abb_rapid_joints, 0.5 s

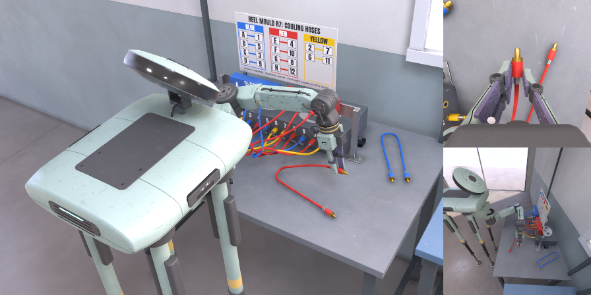R joints -31 100 73 118 -107 -89 1, 577 -249 132, 0 -19 -98, -100 3 0, 16. Torso joints 613. Base. Camera -614 -770 1210, 61 52 -60, 58 -81 -11
MoveAbsJ [-30.8,99.8,73.2,118.4,-107.0,-88.6,1.1], vmax, fine, tool0;
g_MoveTo 16.2;
Set_torso [612.6];
Set_base [0.0,0.0,0.0];

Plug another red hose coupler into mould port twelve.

MoveAbsJ [-39.1,104.7,75.6,119.4,-103.7,-85.9,-34.0], vmax, fine, tool0;
g_MoveTo 0.0;
Set_base [0.0,0.1,0.0];
